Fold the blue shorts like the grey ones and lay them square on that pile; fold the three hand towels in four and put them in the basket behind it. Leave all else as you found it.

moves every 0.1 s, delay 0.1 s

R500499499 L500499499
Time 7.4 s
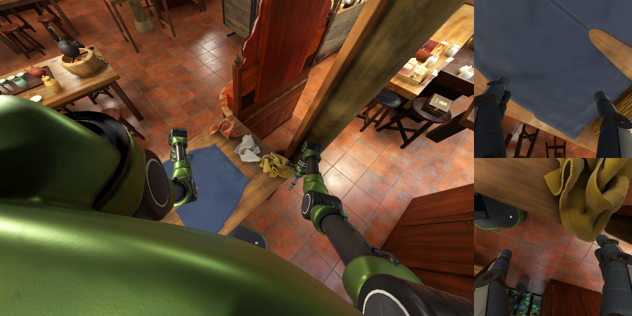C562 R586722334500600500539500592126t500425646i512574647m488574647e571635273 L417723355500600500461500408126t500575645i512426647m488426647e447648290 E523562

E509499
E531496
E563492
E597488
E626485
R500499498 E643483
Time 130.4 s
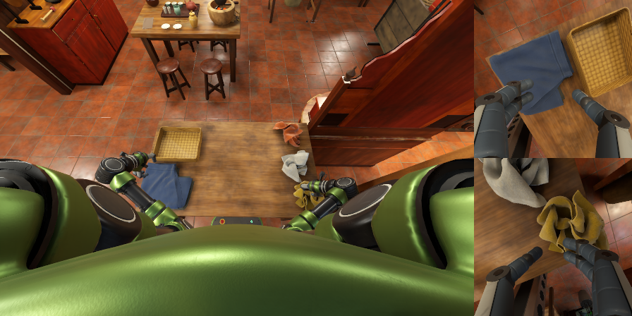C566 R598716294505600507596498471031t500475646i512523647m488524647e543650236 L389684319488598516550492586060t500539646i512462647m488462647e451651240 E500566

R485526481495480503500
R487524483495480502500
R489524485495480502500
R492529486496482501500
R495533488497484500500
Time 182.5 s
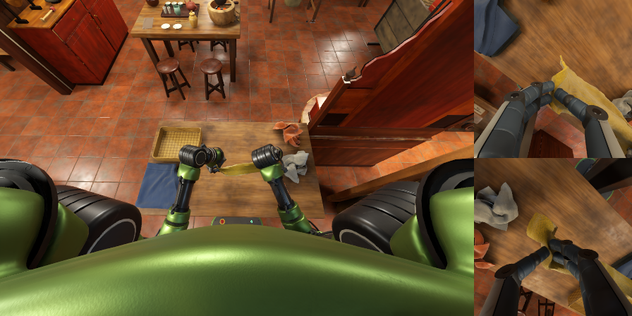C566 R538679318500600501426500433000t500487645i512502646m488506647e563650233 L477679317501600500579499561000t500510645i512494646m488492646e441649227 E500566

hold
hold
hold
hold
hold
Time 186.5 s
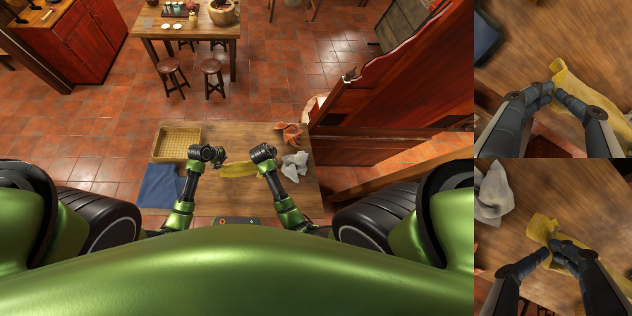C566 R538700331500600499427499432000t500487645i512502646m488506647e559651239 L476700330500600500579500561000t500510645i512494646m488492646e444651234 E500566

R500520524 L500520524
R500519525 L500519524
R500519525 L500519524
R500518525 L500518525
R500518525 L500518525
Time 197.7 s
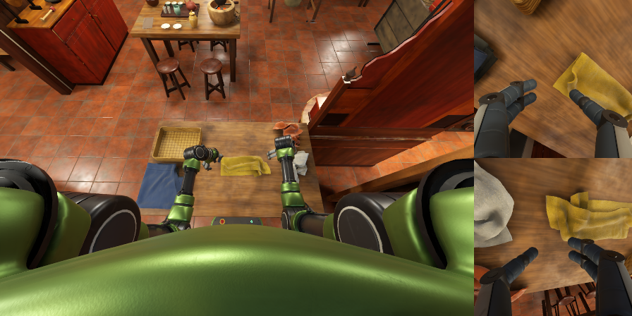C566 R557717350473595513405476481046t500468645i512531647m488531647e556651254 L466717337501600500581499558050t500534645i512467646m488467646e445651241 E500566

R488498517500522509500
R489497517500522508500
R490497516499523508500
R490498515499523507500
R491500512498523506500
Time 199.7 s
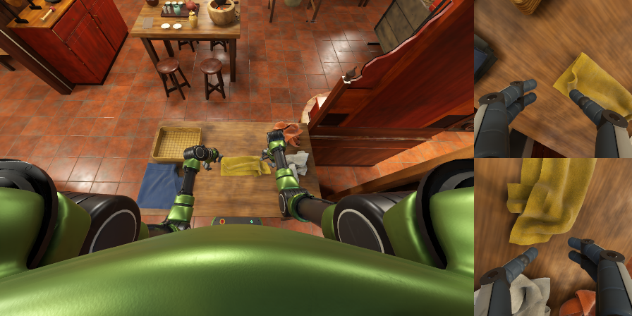C566 R549729348490598519464479591046t500468645i512531647m488531647e554648270 L466717337501600500581499558050t500534645i512467646m488467646e446651240 E500566

R504511479489517494500
R503517486488512495500
R501521492489506498500
R500517498492502499500
R500509499495500500500
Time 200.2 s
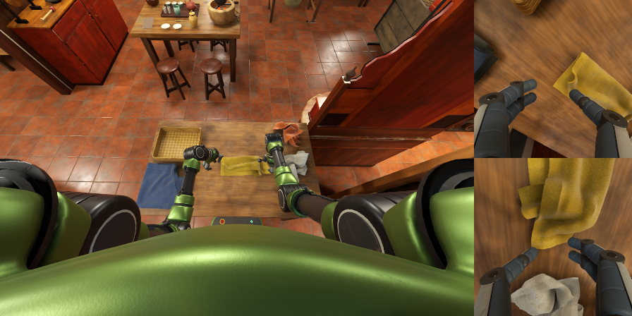C566 R551735341500600506481494598046t500468645i512531647m488531647e554646276 L466717337501600500581499558050t500534645i512467646m488467646e445651241 E500566

R500503499498500500500
hold
hold
hold
R503502499500501500500
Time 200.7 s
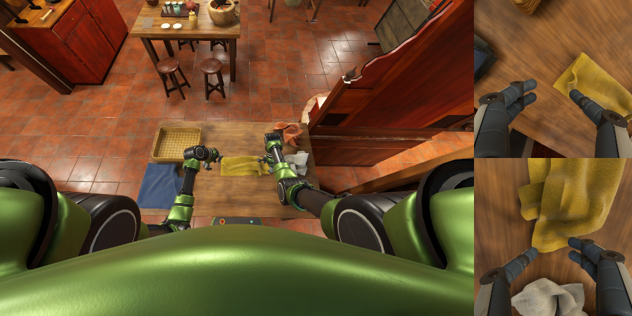C566 R551738341500600501482499598046t500468645i512531647m488531647e554645280 L466717336501600500581499558050t500534645i512467646m488467646e445651240 E500566

R506505499
R508507499501502500500
R508507499501502500500
R507508499501502500500
R506509499
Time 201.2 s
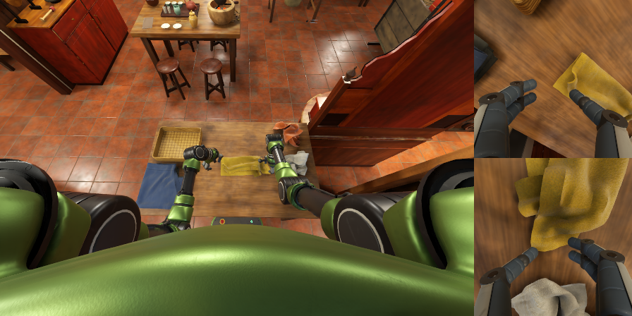C566 R553740341500600502483498599046t500468645i512531647m488531647e554644280 L466717336501600500581499558050t500534645i512467646m488467646e445651240 E500566

R504510499500501500500
R502509499
R500506499
hold
hold
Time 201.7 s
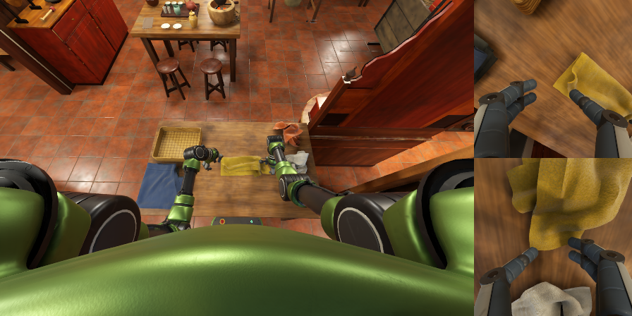C566 R554744341500600502485498599046t500468645i512531647m488531647e555643283 L466717336501600500581499558050t500534645i512467646m488467646e445651240 E500566

R500500499
hold
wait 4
R500498500
hold
hold
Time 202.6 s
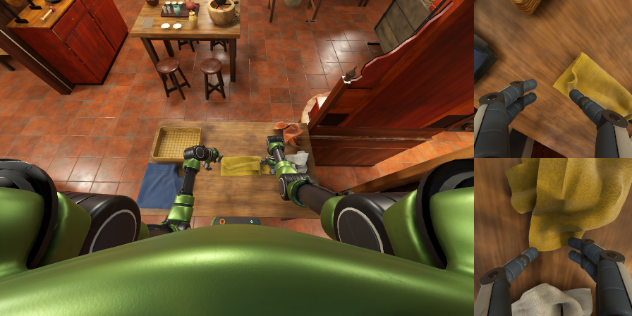C566 R554744341500600502485498599046t500468645i512531647m488531647e555643283 L466717336501600500581499558050t500534645i512467646m488467646e445651240 E500566

hold
R495500499
R490501498
R490501498
hold
hold
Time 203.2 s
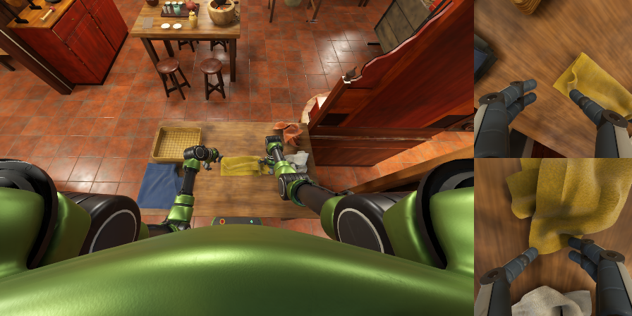C566 R552744341500600502485498599046t500468645i512531647m488531647e554643284 L466717336501600500581499558050t500534645i512467646m488467646e445651240 E500566

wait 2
R500500499
R500502500
R500503500
R500504500
R500504499
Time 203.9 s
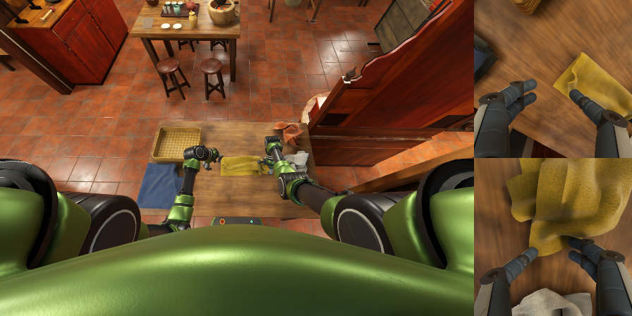C566 R552745341500600502485498599046t500468645i512531647m488531647e554642285 L466717337501600500581499558050t500534645i512467646m488467646e445651240 E500566

R500505499
R500499499
hold
Ri500501500
hold
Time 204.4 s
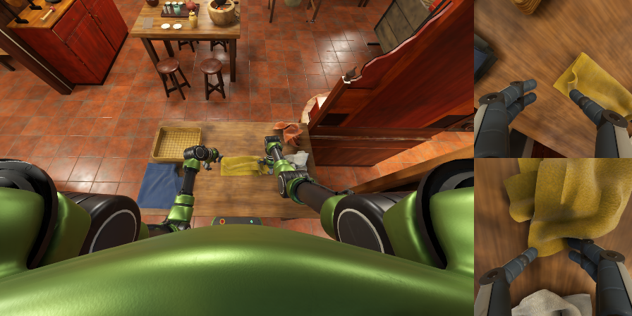C566 R552745342500600502485498599046t500468645i512531647m488531647e554642286 L466717337501600500581499558050t500534645i512467646m488467646e446651241 E500566

Rt500501501
hold
hold
R500501498
R500501499500501500500
R500501499
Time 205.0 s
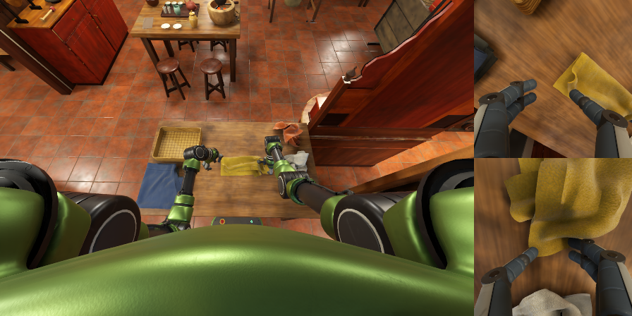C566 R552745341500600502485498599046t500468646i512531647m488531647e554642285 L466717337501600500581499558050t500534645i512467646m488467646e446651240 E500566

R500502499
Rt500500499
hold
R500501499
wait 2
Rt500503500i500497500m500496500
Rt500504500i500495500m500495500
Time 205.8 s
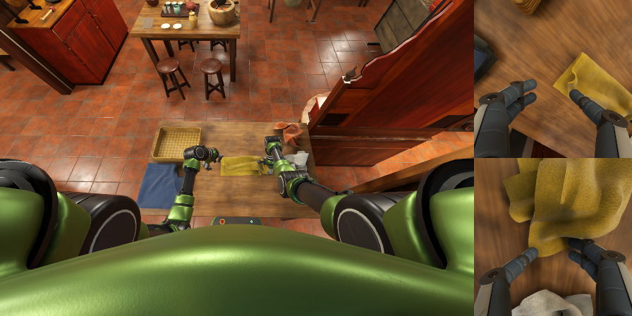C566 R552745341500600501486498599046t500468645i512531646m488531647e554642286 L466717337501600500581499558050t500534645i512467646m488467646e446651240 E500566

R500501499m500495500
R500502499t500504500i500495500m500495500
Rt500504500i500495500m500495500
Rm500495500
Rt500504500i500495500m500495500
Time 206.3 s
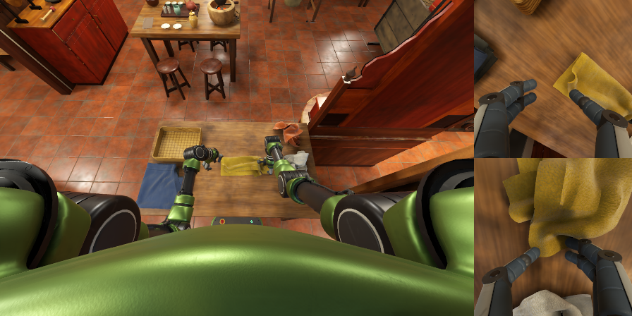C566 R552746341500600502486498599036t500472645i512526646m488525647e554642286 L466717337501600500581499558050t500534645i512467646m488467646e446651241 E500566

Rt500504500m500495500
Ri500496500m500495500
Rt500504501i500496501m500495500
Ri500496501m500495500
Rt500504500i500495500m500495500
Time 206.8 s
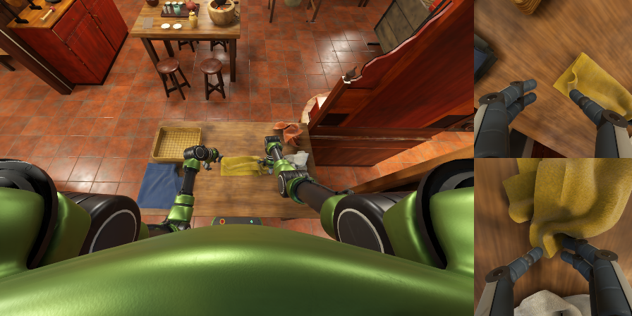C566 R552746342499600501486498599027t500476645i512522646m488518647e554642286 L466717337501600500581499558050t500534645i512467646m488467646e446651241 E500566

Rt500505500i500494500m500495500
R501501498t500505500i500494500m500495500
Rt500505500i500495500m500495500
R501502498t500505500i500494500m500495500
Rt500505500i500494500m500495500
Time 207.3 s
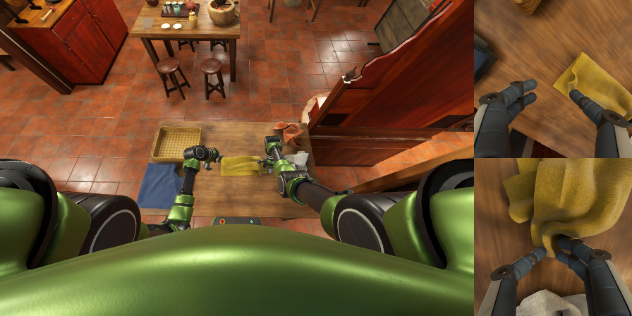C566 R552745341499600502486498599014t500482645i512516647m488511647e554642286 L466717337501600500581499558050t500534645i512467646m488467646e446651241 E500566

Rt500505500i500494500m500494500
Rt500505500i500494500m500494500
R500502498t500501500i500499499m500494500
Rt500502499i500496498m500498499
R500502498t500514494i500487495m500489495
